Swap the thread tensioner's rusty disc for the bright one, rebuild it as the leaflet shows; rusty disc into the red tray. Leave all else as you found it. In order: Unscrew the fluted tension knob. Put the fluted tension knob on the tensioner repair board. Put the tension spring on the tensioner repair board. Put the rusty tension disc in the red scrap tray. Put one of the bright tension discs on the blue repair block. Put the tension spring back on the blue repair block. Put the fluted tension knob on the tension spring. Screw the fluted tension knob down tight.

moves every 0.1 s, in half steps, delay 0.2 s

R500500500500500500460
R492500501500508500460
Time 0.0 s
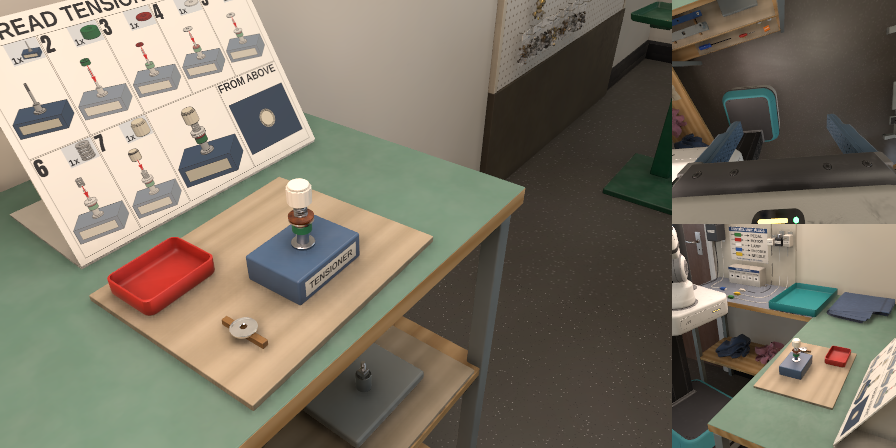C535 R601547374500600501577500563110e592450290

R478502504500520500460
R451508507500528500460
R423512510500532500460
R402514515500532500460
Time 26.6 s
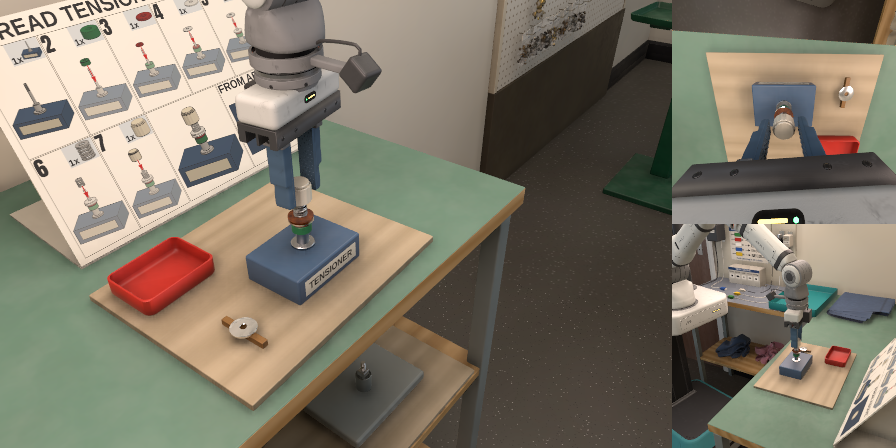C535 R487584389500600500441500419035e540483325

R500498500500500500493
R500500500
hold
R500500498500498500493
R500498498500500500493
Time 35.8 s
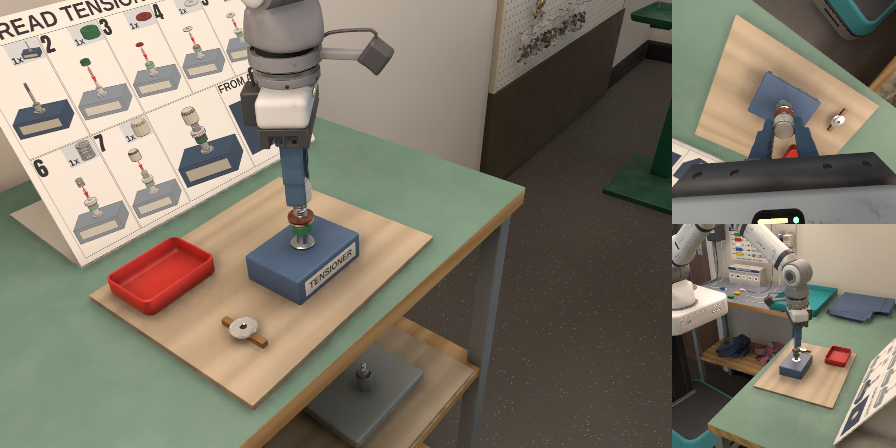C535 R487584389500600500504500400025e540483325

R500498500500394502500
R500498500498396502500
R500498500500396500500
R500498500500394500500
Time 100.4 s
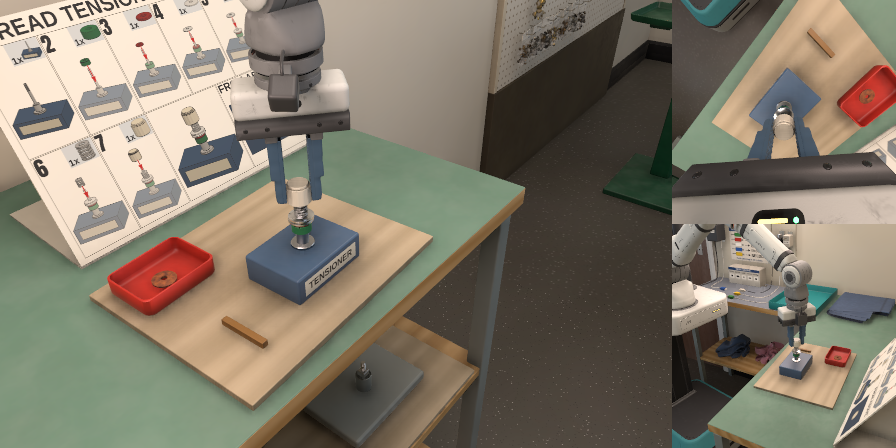C535 R487585389500600500400500497026e540483325

R500500500500612500500
R500500500500612500500
R500500500500612500500
R500500500500612498500
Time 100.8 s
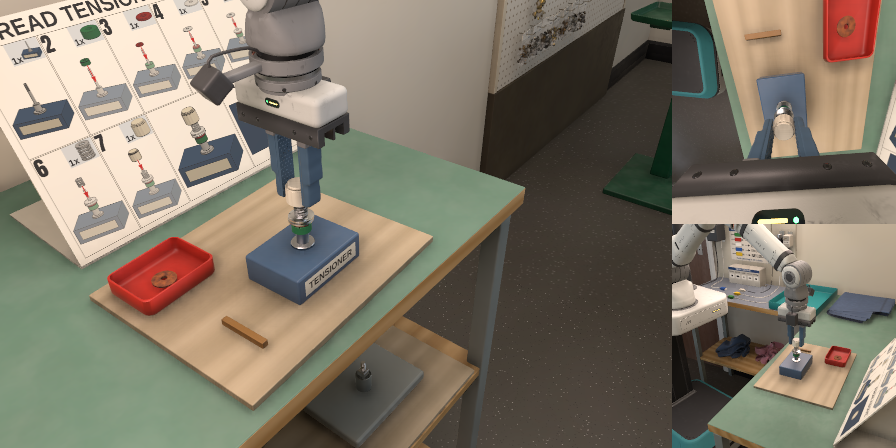C535 R487585389500600500430500572026e540483326

R500500500500612498500
R500500500500612500500
R500500500500612500500
R500500500500612500500
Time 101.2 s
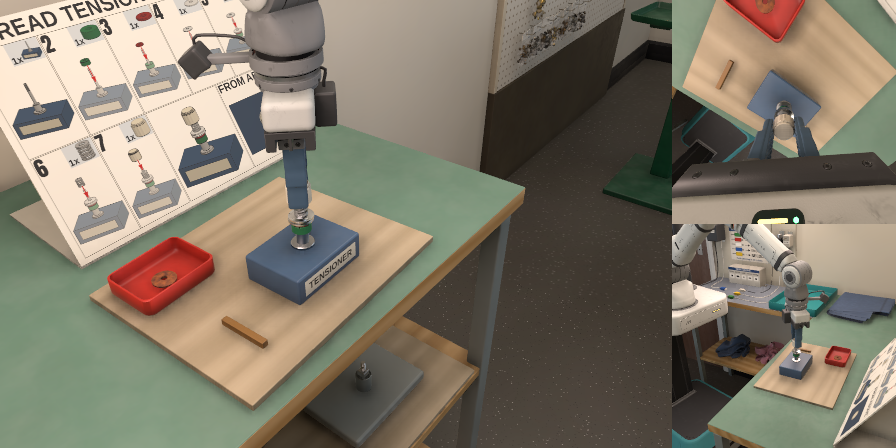C535 R487585389500600500507500600026e539483326

R500500500500612500500
R500500500500612498500
R500500500500612498500
R500500500500612500500
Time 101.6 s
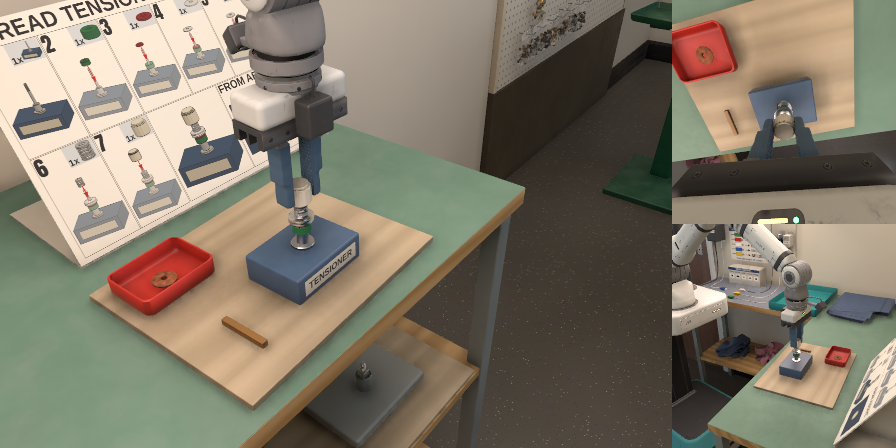C535 R487585389500600500584500554026e539483326

R500500500500612500500
R500500500500612500500
R500500500500612498500
R500500500500612498500
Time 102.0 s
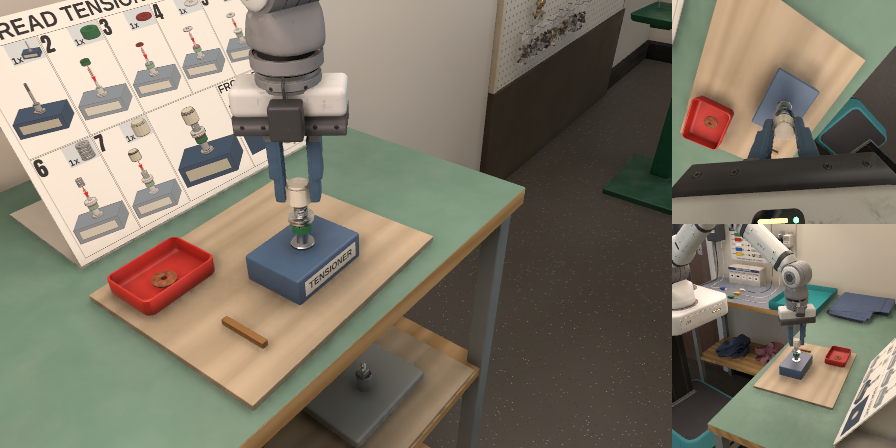C535 R487585389500600500599500484026e540483326

R500500500500612498500
R500500500500612498500
R500500500500612498500
R500500500500612498500
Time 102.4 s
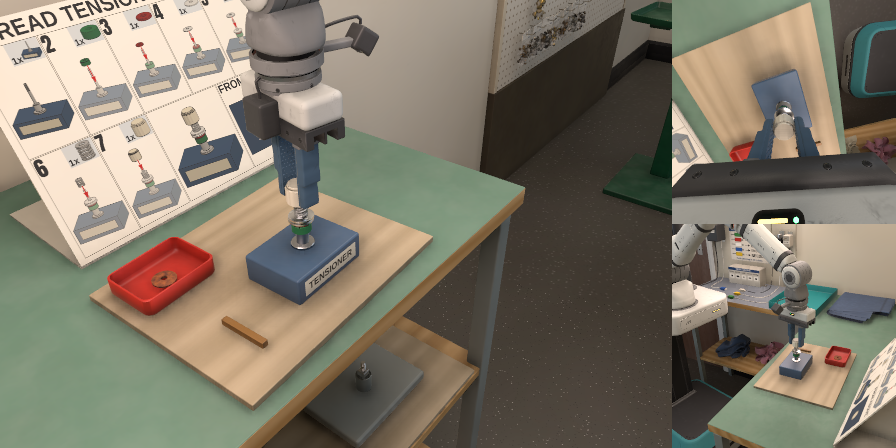C535 R487585389500600500554500416026e540483326

R500500500500612500500
R500500500500612500500
R500500500500604500500
R500500500500566500500
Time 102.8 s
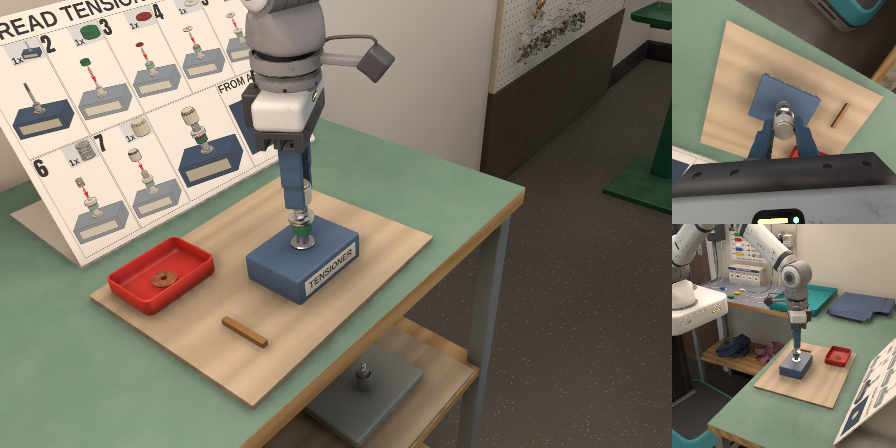C535 R487585389500600500464500407026e540483326

hold
hold
hold
R500498500500500500510
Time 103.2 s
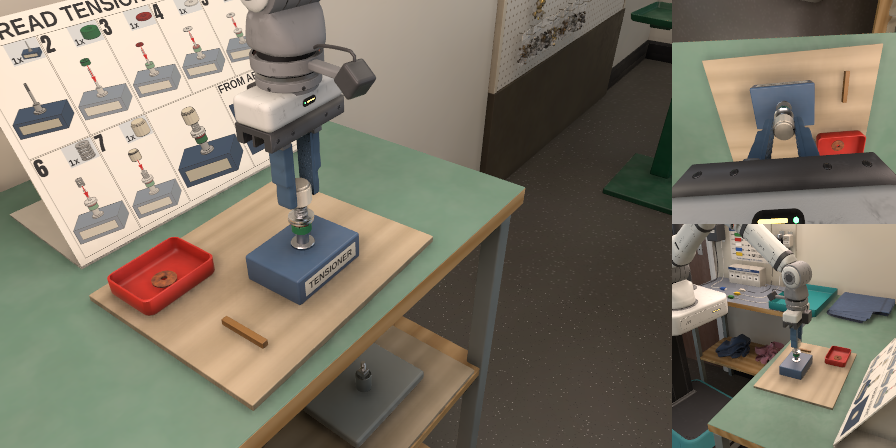C535 R487585389500600500439500421026e540483326

R500498500500500500509
hold
hold
R500500500500476500500
R500500500500434500500
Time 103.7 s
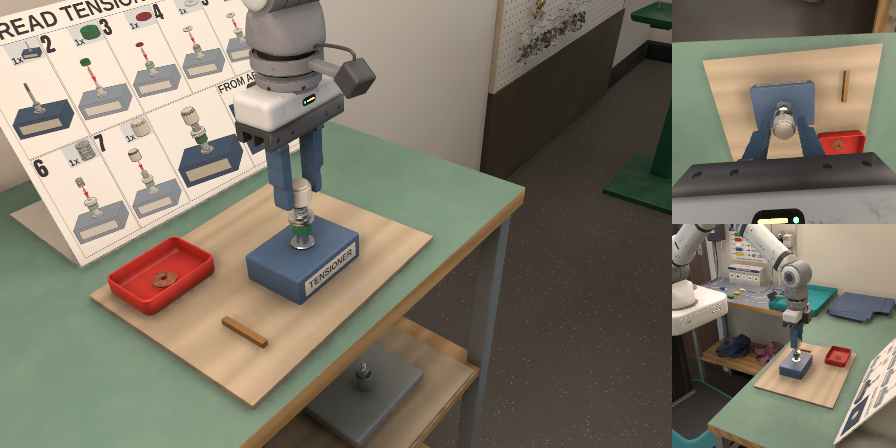C535 R487585389499600500439500421035e540483326

R502500498500404500500
R502500498500394500500
R500500500500392500500
R500500500500392500500
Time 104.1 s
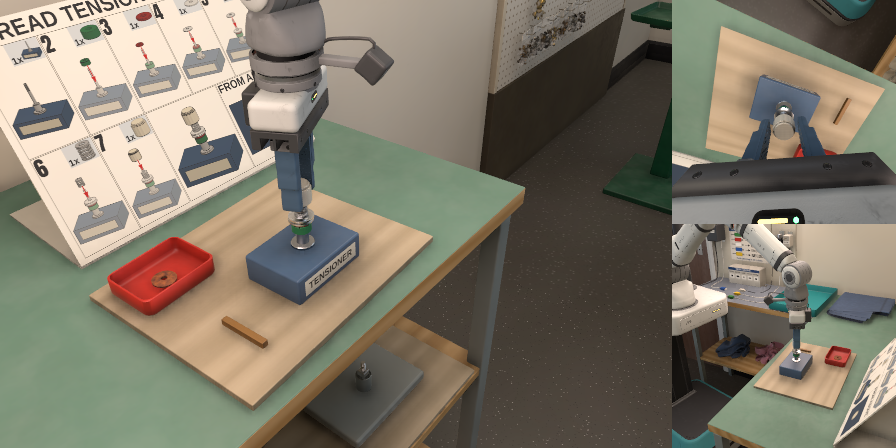C535 R487585389500600500486500401035e540483326

R500500500500392500500
R500498500500392500500
R500498500500392500500
R500500500498392500500
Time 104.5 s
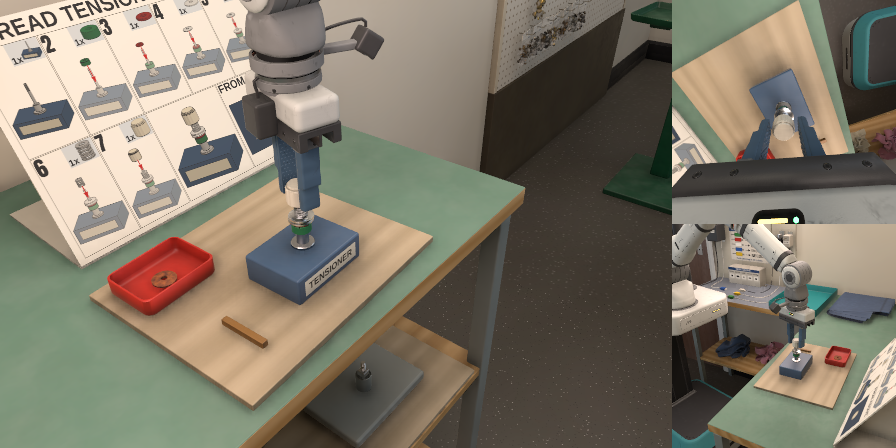C535 R487585389500600500562500421035e540483325

R500500500498392500500
R500500500500392500500
R500500498500392500500
R500500498500392500500
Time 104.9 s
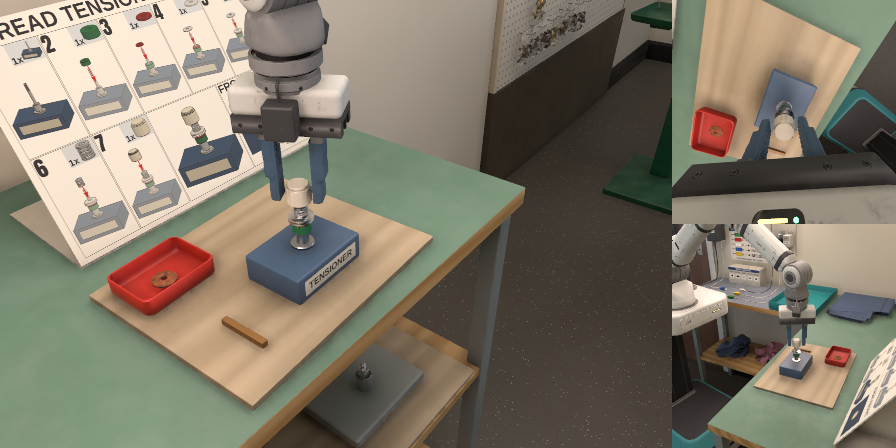C535 R487585389500600500599500490035e539484326

R500500500500392500500
R502498500500392500500
R500498500498392500500
R500500500498392500500
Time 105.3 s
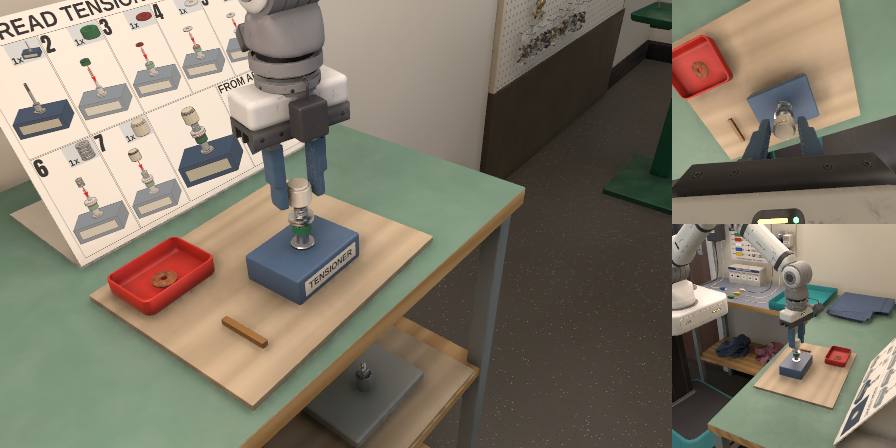C535 R487585389500600500576500565035e539483325

R500500500500392500500
R502500500500392502500
R500498500500392502500
R500500500500394500500
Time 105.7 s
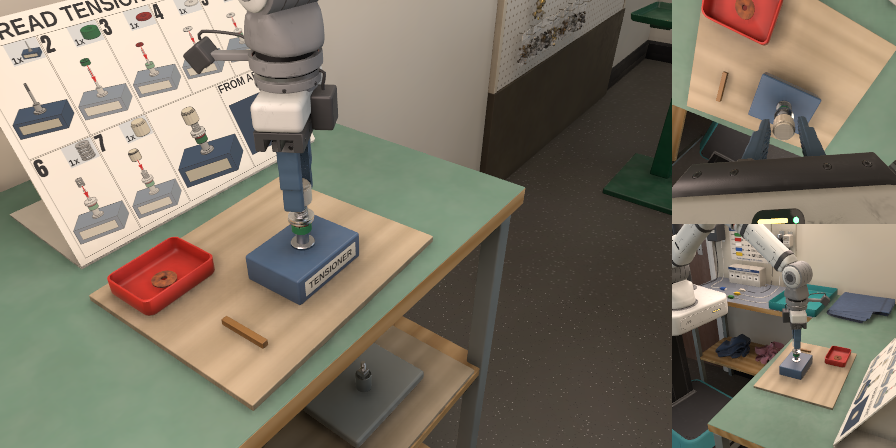C535 R487585389500600500506500600035e539483326

R500500500500392500500
R500500498500392500500
R500500500500392500500
R500498500500392500500
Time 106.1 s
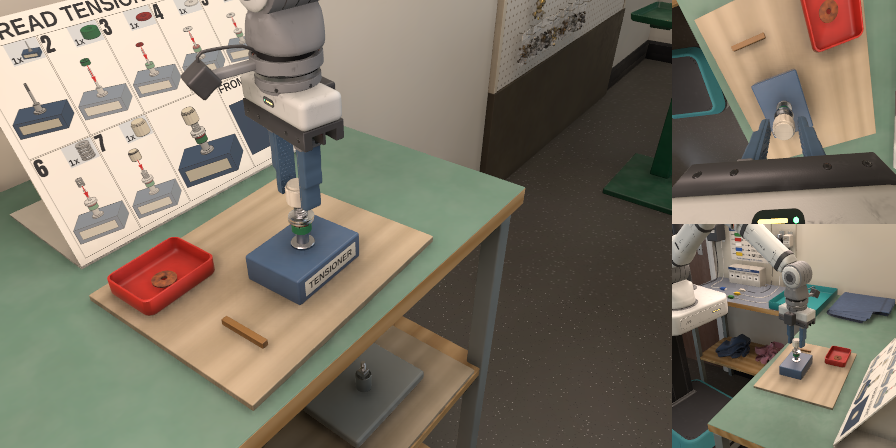C535 R487585389500600500432500573035e539483326

R500498500500416500500
R502500500500460500500
hold
R500500500
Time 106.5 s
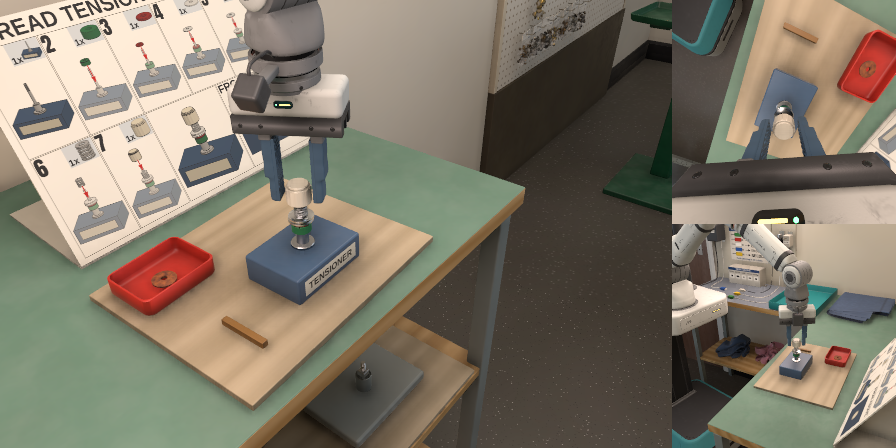C535 R487585389500600500401500515035e539483326

R500498498500500500493
hold
R500500500
R500500500500500500493
R500500500
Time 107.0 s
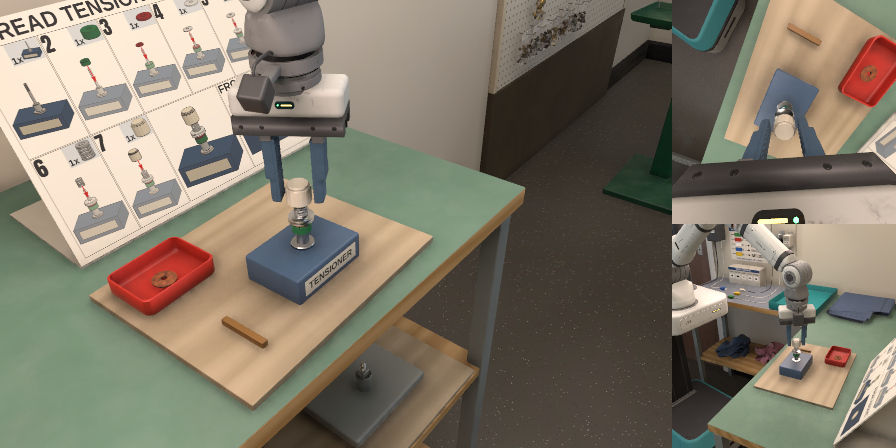C535 R487585389500600500401500514030e539483325

R500500500500500500493
hold
hold
hold
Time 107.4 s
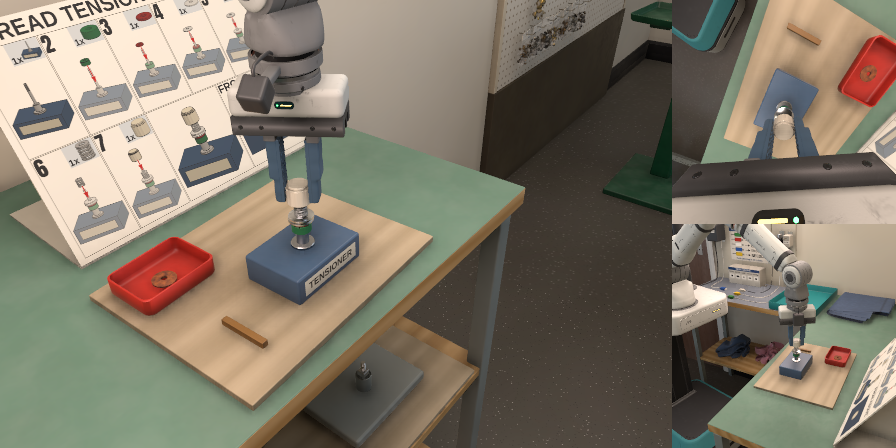C535 R487585389500600500401500514024e539483326

hold
R500500500500544500500
R500500500500586500500
R500500500500602500500
R500500500500604500500
R500500500502604500500
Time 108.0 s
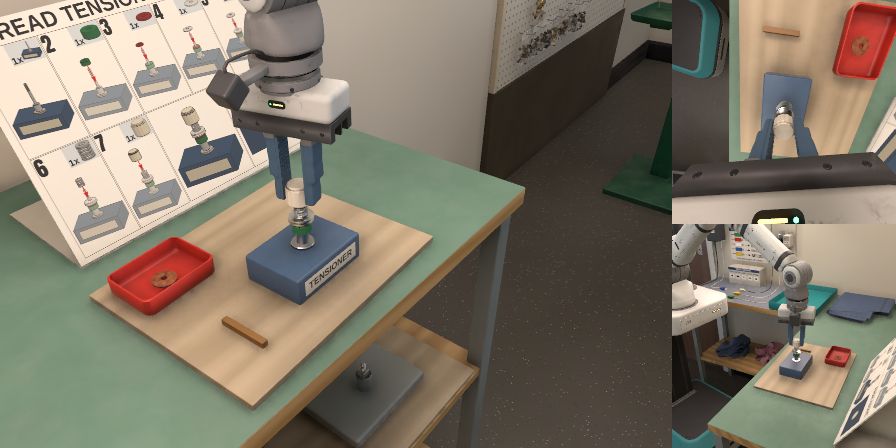C535 R487585389500600500414500552024e539484326

R500500500502604500500
R502500500500604500500
R502500500500604500500
R502500500500604500500
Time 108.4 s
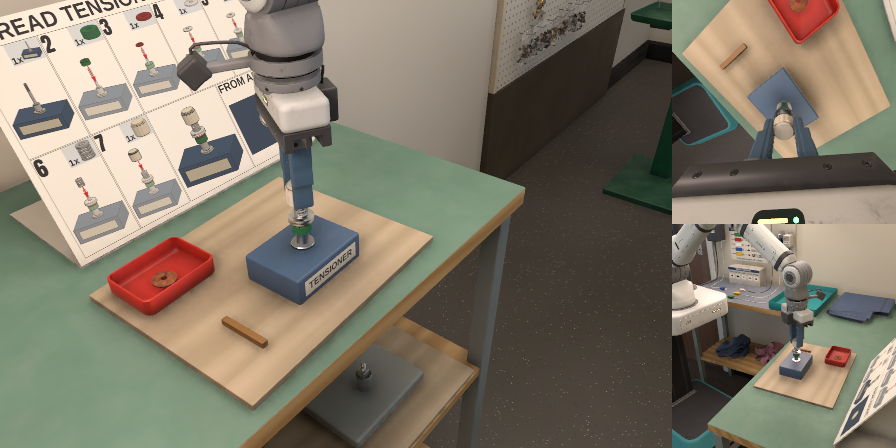C535 R487585389500600500475500597024e539483326

R502500500500604500500
R500500500500604500500
R500500500500604500500
R500500500500604498500
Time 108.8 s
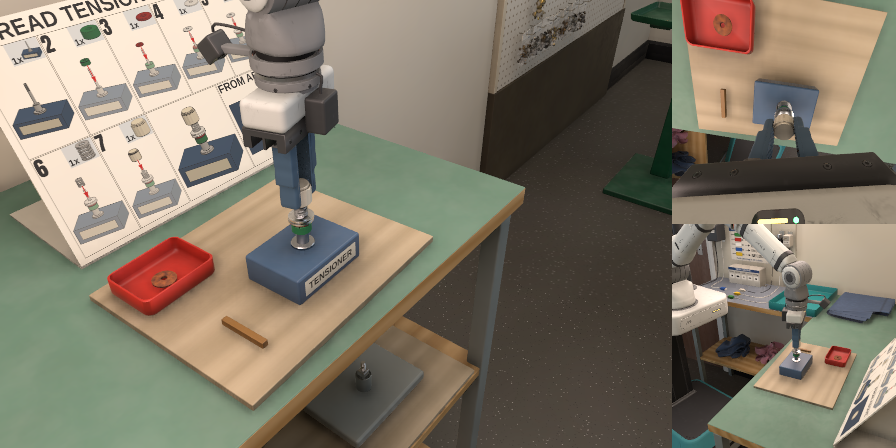C535 R487585389500600500558500581024e540483326

R500500500500604498500
R500500500500604500500
R500500500502606500500
R500500500502606498500
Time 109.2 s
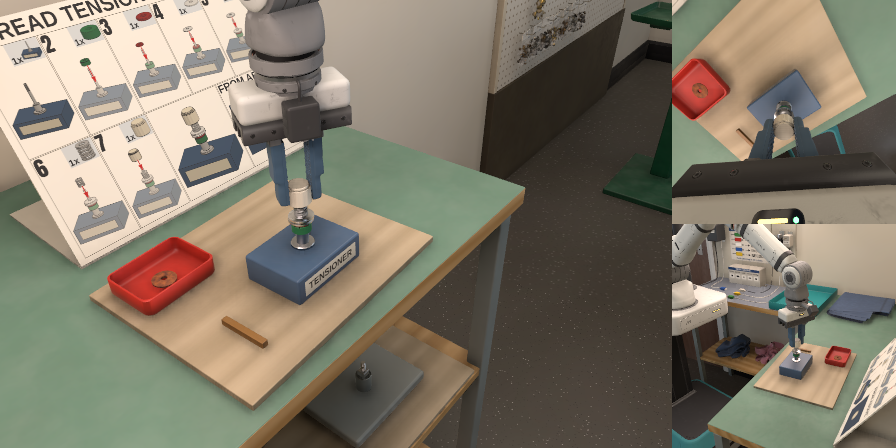C535 R487585389500600499596500526024e539484326

R500500500500604498500
R500500500500604498500
R500500500500604498500
R500500500500604498500
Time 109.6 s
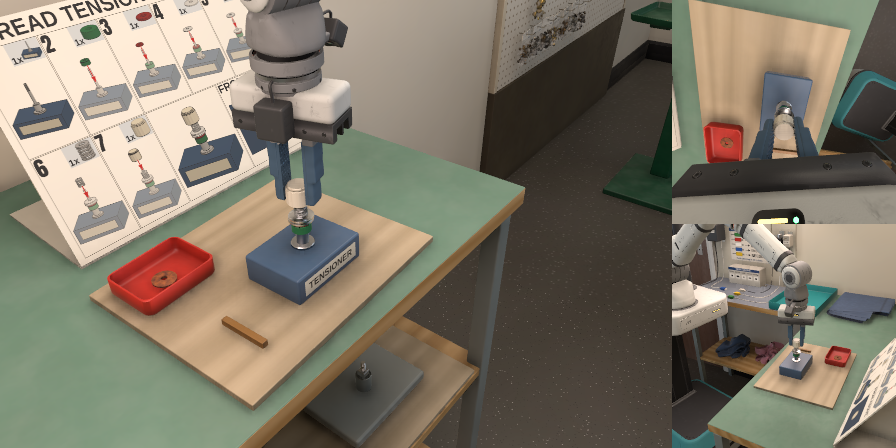C535 R487585389500600500582500442024e540483326

R500500500500600498500
R500500500500576498500
R500500500500550500500
R500500500500538500500
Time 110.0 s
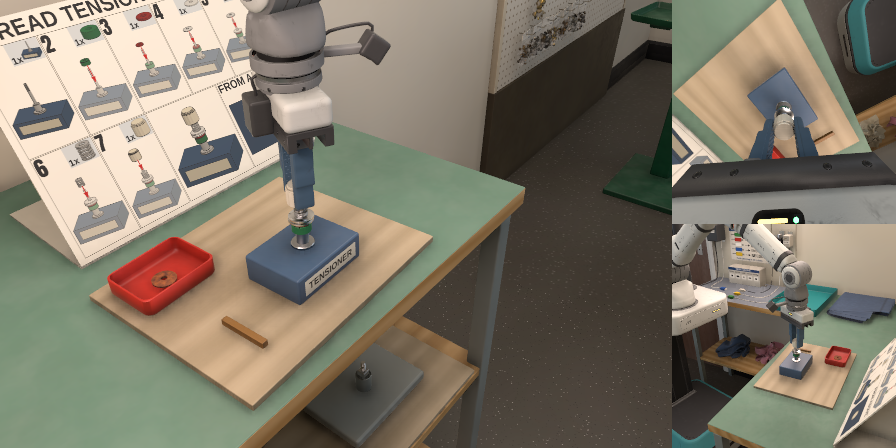C535 R487585389500600500531500405024e540483326

R500500500500536500500
R500500500500528500500
R500500500500518500500
R500500500500512500500
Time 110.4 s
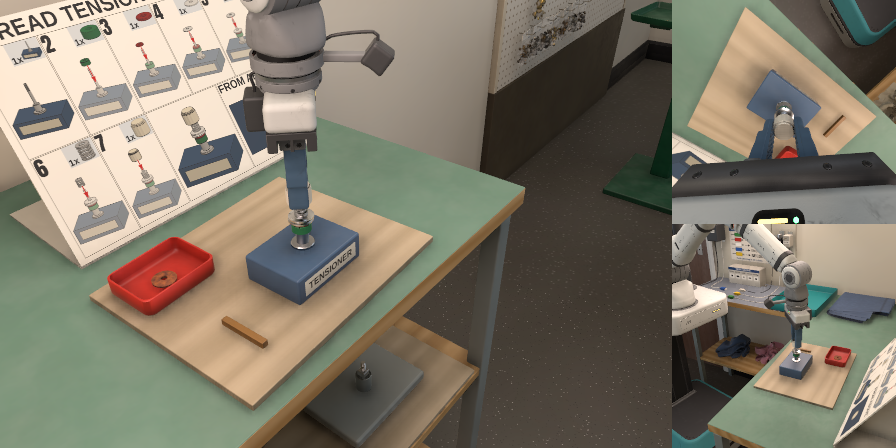C535 R487585389500600500503500400024e540483326

R500500500500512500500
R500500500500512500500
R500500500500498500500
hold
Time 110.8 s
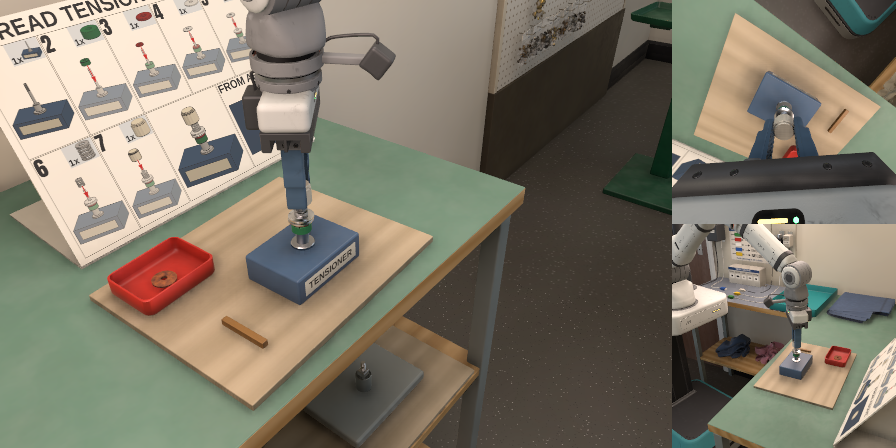C535 R487585389500600500492500400024e540483326

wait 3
R500498500
R500496500
hold
R500494500
hold
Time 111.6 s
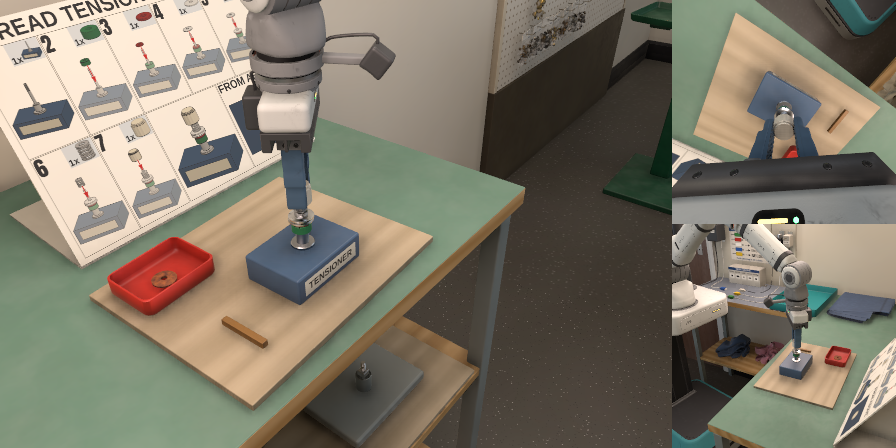C535 R487585389500600500495500400024e540483326

hold
hold
R500498500
hold
hold
hold
R500498500500500500516
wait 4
R502500498
hold
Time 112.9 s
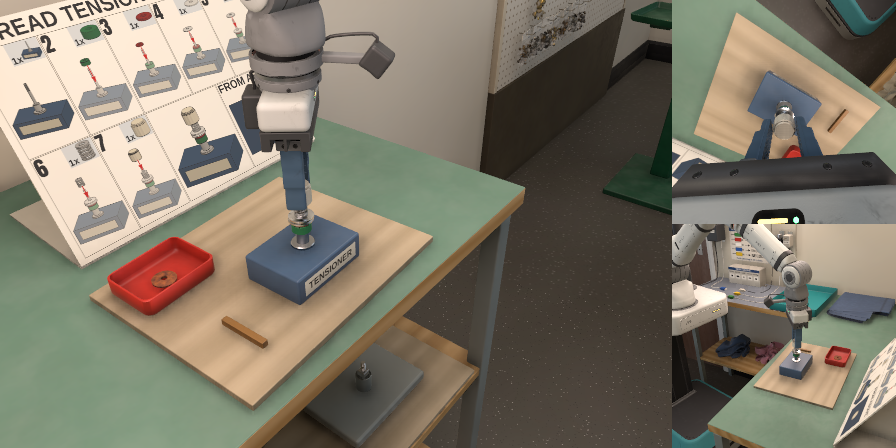C535 R487585389500600500495500400035e540483326

hold
R500494500500494500540
R500482500500480500500
R500464500500470500500
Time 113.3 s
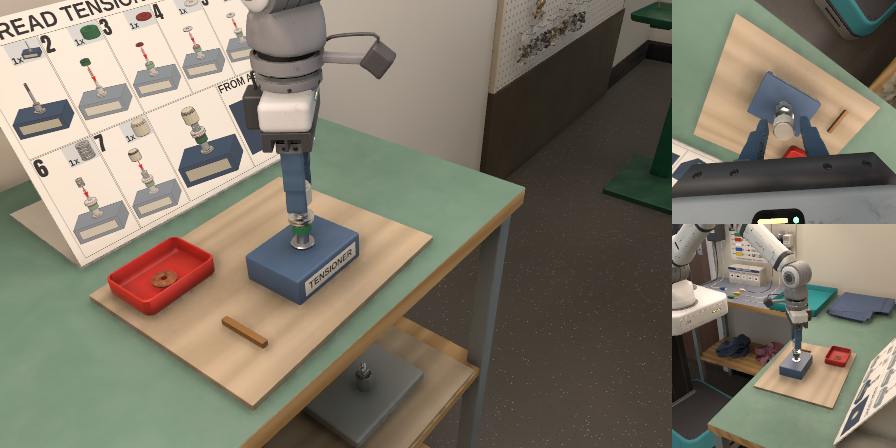C535 R487585389500600500495500400045e540483325

R500442498500466500500
R507426493500466500500
R520416484500466500500
R535420475500466500500
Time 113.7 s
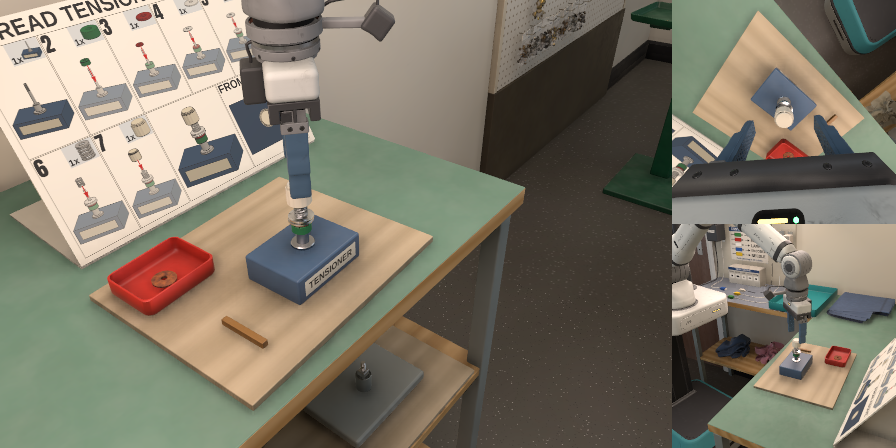C535 R487573389499600500521500402080e542478322

R544434466498464500500
R544450464498464498500
R539462470500466498500
R531472475500466500500
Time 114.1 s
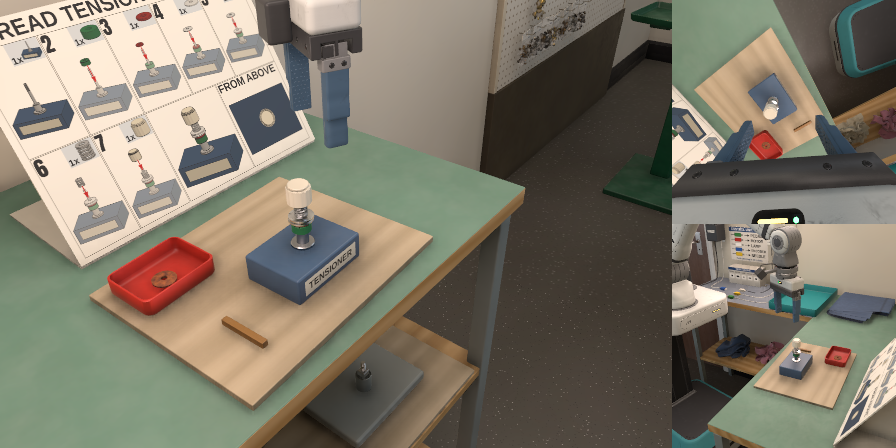C535 R496559382500600500546500411080e550468314

R522482484500466500500
R511490491498472500500
R504496496498484500500
R500498500
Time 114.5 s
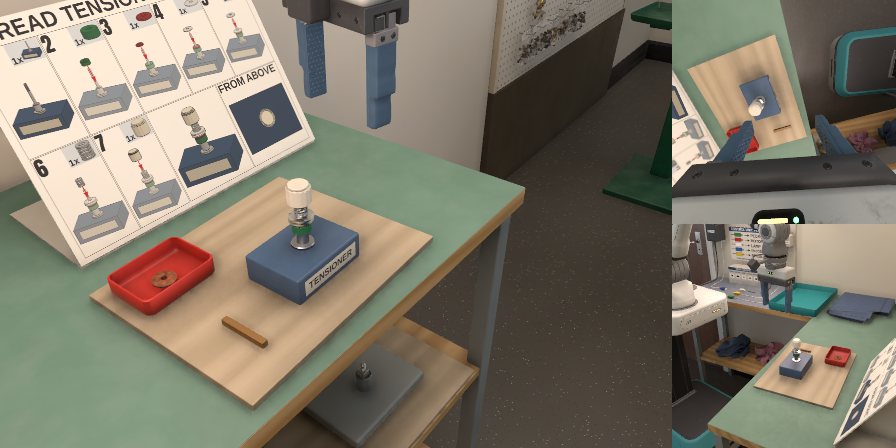C535 R501555378500600500564501423080e554464310

hold
hold
hold
hold
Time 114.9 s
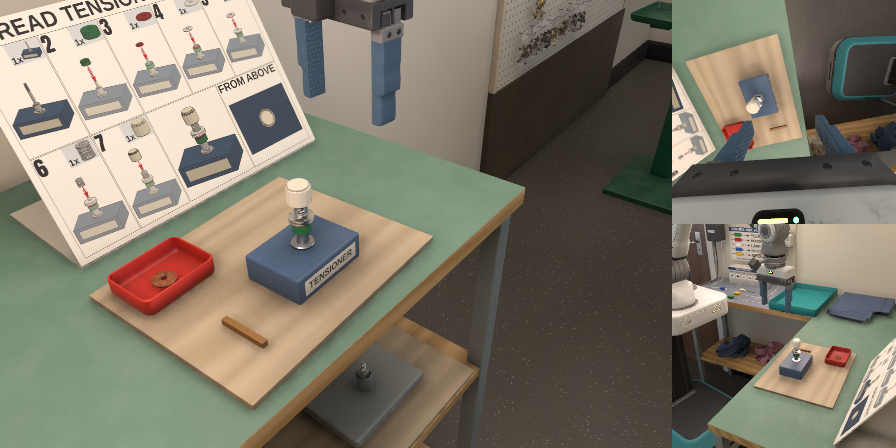C535 R501554378500600500567500426080e554463310

hold
hold
hold
hold
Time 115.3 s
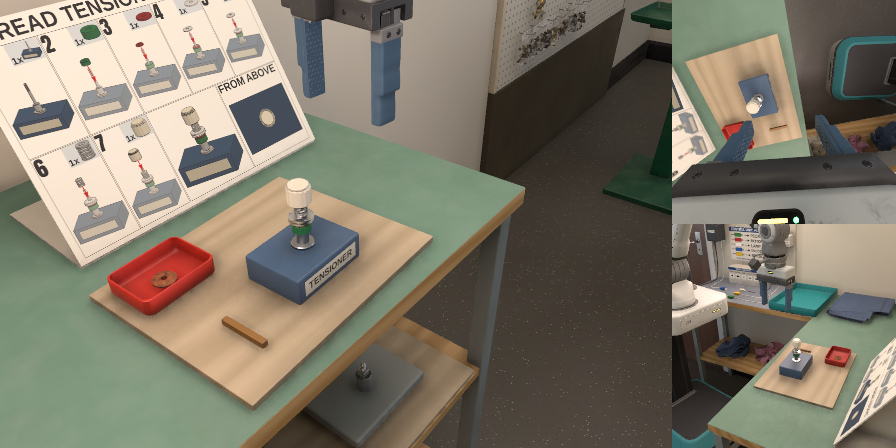C535 R501554378500600500567500426080e554464310

hold
hold
hold
hold
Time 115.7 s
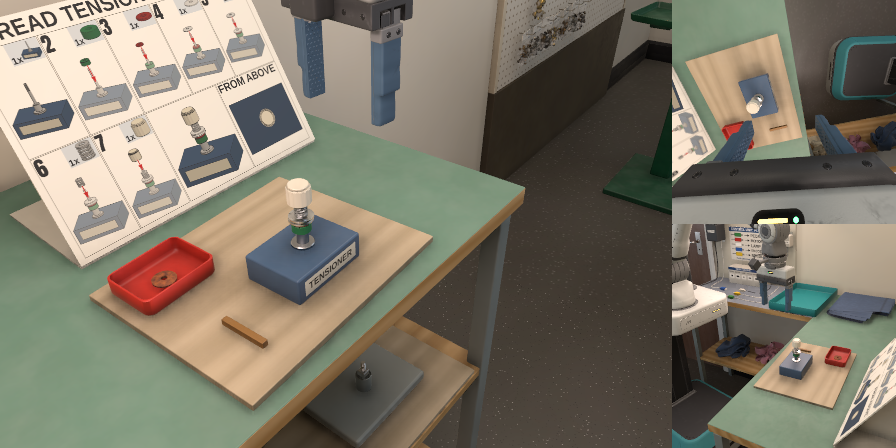C535 R501554378500600500567500426080e554464310

done
